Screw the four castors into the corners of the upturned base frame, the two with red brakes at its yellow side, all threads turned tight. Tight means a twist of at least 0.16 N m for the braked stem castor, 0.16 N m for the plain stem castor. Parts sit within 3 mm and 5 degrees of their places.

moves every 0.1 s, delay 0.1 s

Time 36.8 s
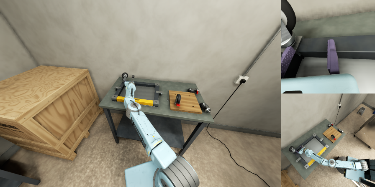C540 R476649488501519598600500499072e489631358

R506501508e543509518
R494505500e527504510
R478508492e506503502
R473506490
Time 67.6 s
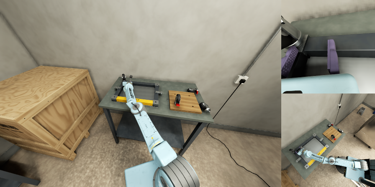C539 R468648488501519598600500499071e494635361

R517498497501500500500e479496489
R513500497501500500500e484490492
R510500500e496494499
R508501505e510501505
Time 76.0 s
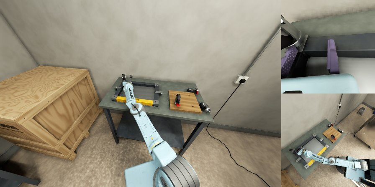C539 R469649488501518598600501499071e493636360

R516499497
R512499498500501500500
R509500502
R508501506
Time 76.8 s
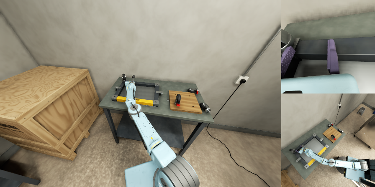C539 R477649490501518598600500498072e493637360

R498505501500500500500e524495511
R485510494e505499503
R477507491e491501498
R473498490e483501495
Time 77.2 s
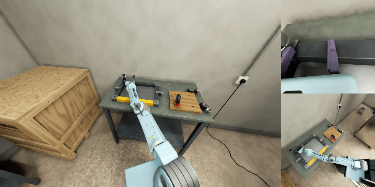C540 R475650491501518598600501499070e502636363

R478496492e474505489
R490497494e466508484
R502499495
R513503495
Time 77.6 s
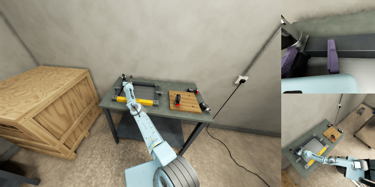C540 R469648488500517598600501500071e494637360

R517502496
R512501498e490494496
R508500502e503504502
R508501507e514506508
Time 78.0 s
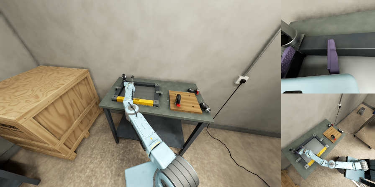C539 R474649487501518598600501499072e485635356

R507500509e522506511
R505499509e526503513
R504498509e534497516
R505501507e539492517
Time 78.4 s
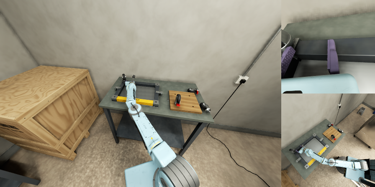C540 R477649490501518598600500499072e493637360

R496507500e520495509
R481506493499500500500e497499499
R471500489e485501494
R474498490e481503493
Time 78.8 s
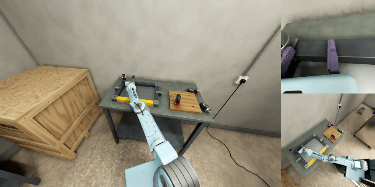C539 R475650490502518598600500498068e502635364

R482497493e473507487
R493498494501498500500e465508483
R507500496e468504483
R518502496
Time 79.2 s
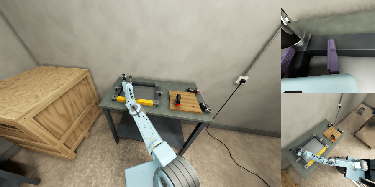C540 R469648488500518598600501499072e493637359

R515502496
R510500500
R508501504
R507502508
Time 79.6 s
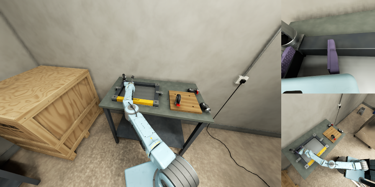C539 R475649487501518598600501499072e485634356

R506500508
R505498509
R504497510
R504503506e535494515
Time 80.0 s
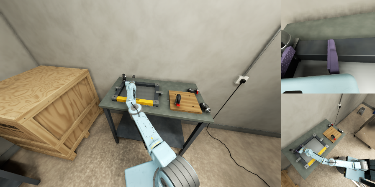C540 R477649490501518598600500499072e494637360

R493508498e511498505
R478504492e492501498
R473500490500500500500e483500493
R475498491e480502491
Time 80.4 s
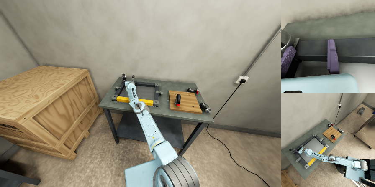C539 R475650490502518598600500498068e501635363

R483497493e473507487
R496498494e468508484
R508500496
R516499497
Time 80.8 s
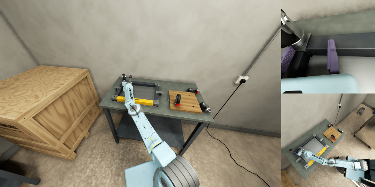C540 R469649487501518598600500499072e491637358

R513500498
R509500501
R508501506
R508501509
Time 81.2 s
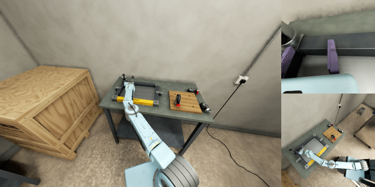C539 R475650487501518598600500499072e486635356

R506501509
R504496509500499501500
R505500508e538494518
R499504502500500500500e524496511
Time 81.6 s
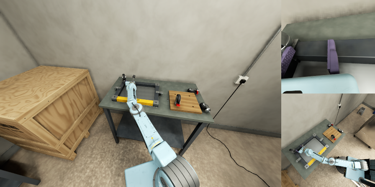C540 R477649491501518598600501499072e496637361

R487510495499501499500e505498502
R476504491e488500495
R472498489e482502494
R474496491e477503489
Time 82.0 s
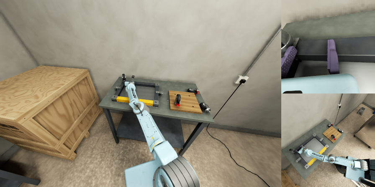C540 R474650490503518598600500497066e500636363

R488497493e469508485
R501499496
R514500497501500500500
R516498498
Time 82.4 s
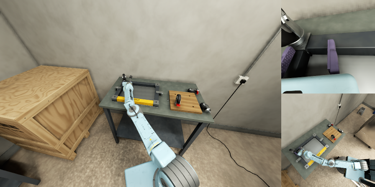C539 R470649487501519598600500499072e490638358

R510501499
R507500503
R509501508
R507501508
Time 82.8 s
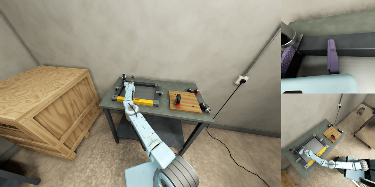C539 R475649487501518598600500499072e486635356

R505500508
R503496509500499501500
R505502507499500500500e538491516
R495506500e519494508
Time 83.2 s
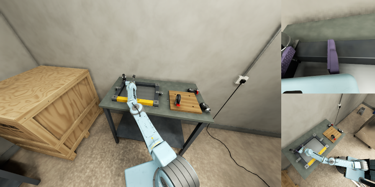C540 R477648491501518598600501499072e497637362

R482505493e497500500
R472500490e483502493
R474499490
R481497493500498500500
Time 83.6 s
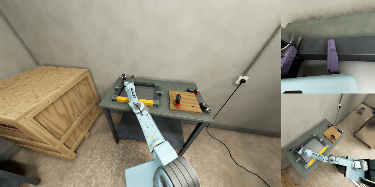C539 R473649490503518598600500497066e499635363

R494498494
R507500495
R516501496501501500500
R514500497
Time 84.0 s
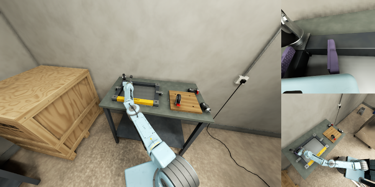C539 R471649487501519598600500499072e488636357

R507501498
Re498500498
hold
R500501499
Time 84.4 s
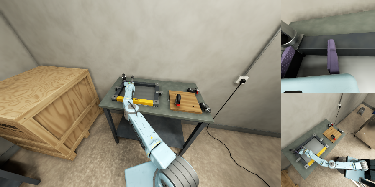C540 R474649486501518598600500499072e484633356

hold
R500500500
hold
R503499504
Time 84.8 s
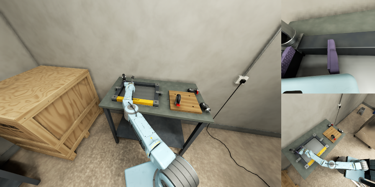C540 R474650486501518598600500499072e484633355

R505500507
R507501509499500500500
R506501508
R505497509
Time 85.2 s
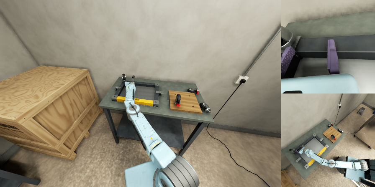C540 R476649488501518598600500499072e489636358

R504498509e539495518
R502505504499500500500e533493514
R489506497e511495505
R477503492e492499497
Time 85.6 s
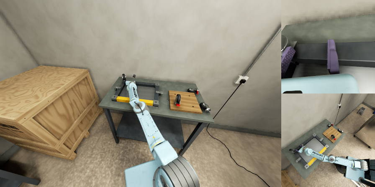C540 R478649492501518598600500499072e502635364

R473499490e481502493
R475497491e476505488
R486498493e468508484
R499499495
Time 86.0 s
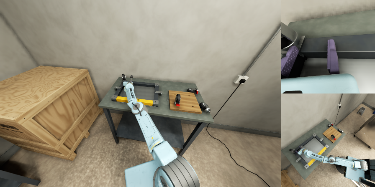C539 R470649489502519598600501498063e497636362

R514501496
R516499497501500500500
R511501499501500500500e492495496
R509501503e504503502
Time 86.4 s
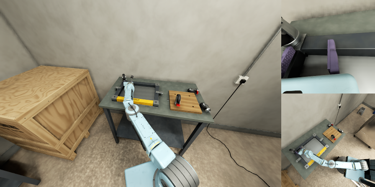C539 R473649487501519598600500499072e486634356

R508502507e514506506
R506499508
R506499508
R504497509
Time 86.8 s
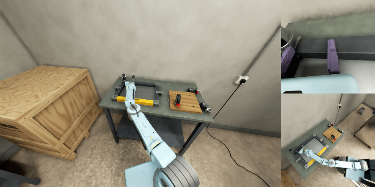C539 R476649489501518598600500499072e490636358

R505501508e542493518
R498506501499500500500e525493510
R484505494e499499500
R472501490e485501495
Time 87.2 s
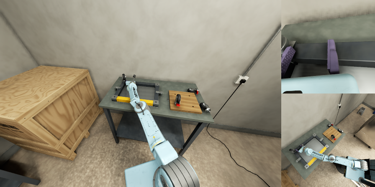C540 R478650491501518598600500499072e503635364

R474500490
R479497493e476505488
R490498494e467507484
R503500495e468505484
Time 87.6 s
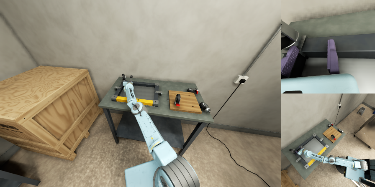C539 R470648489502518598600501498063e496635362

R516500496
R515500497501501500500
R510500499
R509500504
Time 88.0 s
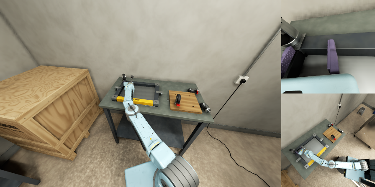C540 R473649487501519598600501499072e485635356

R508500508
R506502508
R505499508
R504496509500499501500
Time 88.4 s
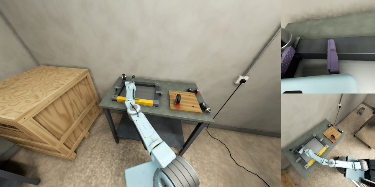C540 R477649489501518598600500498072e491637359

R505502507499499500500e539491517
R495506500499500499500e521494509
R482507493e501497500
R472501490e485501494
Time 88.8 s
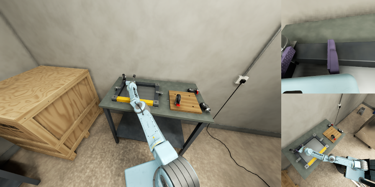C540 R477649491501519598600500499072e502635364

R474498490e480504493
R481497493e472506487
R493498494e466509484
R506500495500499500500e464505482
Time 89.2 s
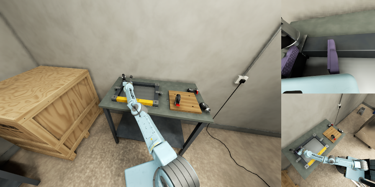C539 R469649488501518598600500498066e496636362

R516502496e475496487
R515502497e484491493
R510500500500501500500e496495499
R508500504e508500505
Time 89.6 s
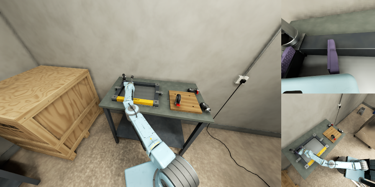C540 R474650487500519598600501500072e485635356

R509501508e517506509
R506500509e523504511
R504498509500499500500e529501514
R504496509e537495518
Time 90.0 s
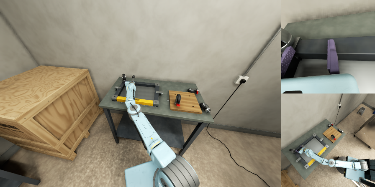C539 R477649489501519598600500498072e492636359

R502503504499500500500e534491515
R492508497e513496505
R478504492e492500497
R472500490
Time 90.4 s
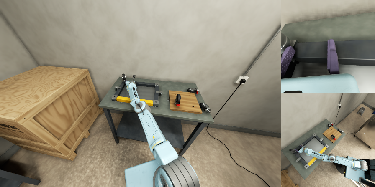C540 R476650491501519598600500499072e503634364

R475498491e478504491
R485497494
R497499495
R512501496501500500500
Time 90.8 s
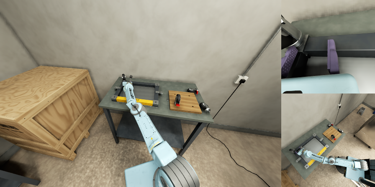C539 R468649488501519598600501499071e495636361

R515500497
R512500498e488492494
R510500501e498498499
R508501505e510505506
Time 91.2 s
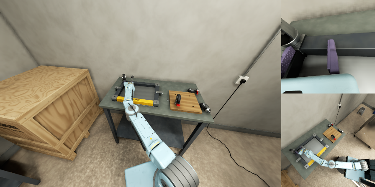C539 R474649487500518598600501499072e485635356

R508500509e520504509
R506500509
R504497509
R505499508e540494519
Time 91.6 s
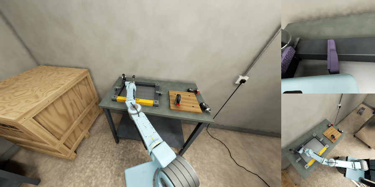C539 R477649490501518598600501499072e492636359

R500505502499500500500e530493512
R487509495e509496504
R476503491e490501496
R472498489e481503494
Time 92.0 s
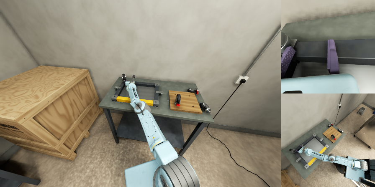C540 R476650491501519598600501498070e503634364

R473495491e476503489
R487497494e468508485
R499499495e464508482
R507500494e465501482
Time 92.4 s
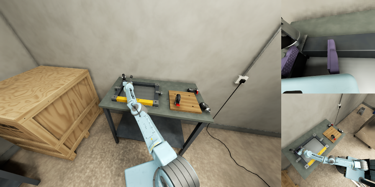C540 R470649489501518598600501499064e495636361

R517503495501501500500e475495488
R514501498501501500500e487492493
R508500502e502497502
R508500507
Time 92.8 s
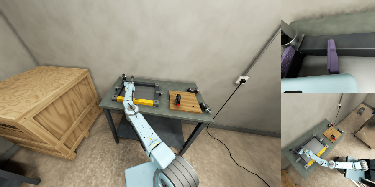C539 R474649487500518598600501499072e485635356

R508500509
R505500509
R504497509
R505502507499500500500e539490516
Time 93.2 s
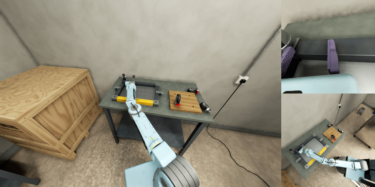C540 R477649490501518598600501499072e494637360

R495506499e521493510
R481504493e498498499
R472500490e485500494
R474499491e482501492
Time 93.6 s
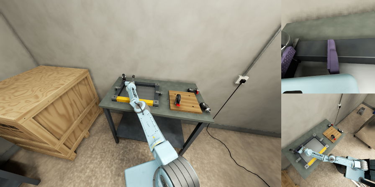C539 R475650490502519598600500498069e502634364

R480496493500498500500e473506488
R491498494
R504501496
R517502497501501500500
